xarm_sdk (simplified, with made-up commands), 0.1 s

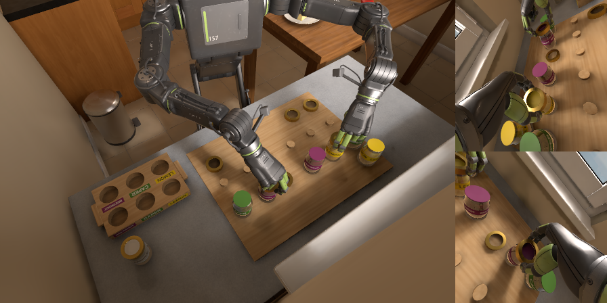R 655 -2 958, 0 0 -100, 78 63 0, 52, tips 15 13 124, 23 81 125, 6 80 125, -10 43 56, -22 41 51. L 566 266 957, 0 -1 -100, -75 66 0, 52, tips 15 -13 124, 23 -81 126, 6 -80 125, -10 -43 56, -22 -42 51. Base. Camera 979 -170 1650, -55 9 -83, 22 97 -4
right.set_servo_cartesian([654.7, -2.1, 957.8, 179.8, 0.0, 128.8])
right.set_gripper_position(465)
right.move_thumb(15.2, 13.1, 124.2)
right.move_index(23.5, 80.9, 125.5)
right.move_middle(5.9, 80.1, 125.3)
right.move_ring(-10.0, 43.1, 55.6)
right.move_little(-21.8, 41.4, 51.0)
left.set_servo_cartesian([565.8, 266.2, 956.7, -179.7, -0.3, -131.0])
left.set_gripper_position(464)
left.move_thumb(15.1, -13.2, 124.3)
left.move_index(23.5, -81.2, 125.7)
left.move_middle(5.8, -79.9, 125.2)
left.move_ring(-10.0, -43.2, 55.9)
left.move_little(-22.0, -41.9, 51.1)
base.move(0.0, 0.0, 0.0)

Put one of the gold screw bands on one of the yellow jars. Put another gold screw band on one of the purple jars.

right.set_servo_cartesian([654.3, -2.2, 952.4, 179.8, 0.0, 128.8])
right.set_gripper_position(336)
right.move_thumb(15.7, 21.6, 123.7)
right.move_index(23.0, 76.4, 125.0)
right.move_middle(5.9, 76.1, 124.8)
right.move_ring(-10.2, 43.4, 55.3)
right.move_little(-21.4, 41.4, 51.1)
left.set_servo_cartesian([565.3, 266.3, 952.7, -179.6, -0.2, -131.0])
left.set_gripper_position(334)
left.move_thumb(15.7, -21.2, 123.8)
left.move_index(22.9, -76.7, 125.2)
left.move_middle(5.8, -75.9, 124.7)
left.move_ring(-10.1, -43.4, 55.7)
left.move_little(-21.6, -42.0, 51.3)
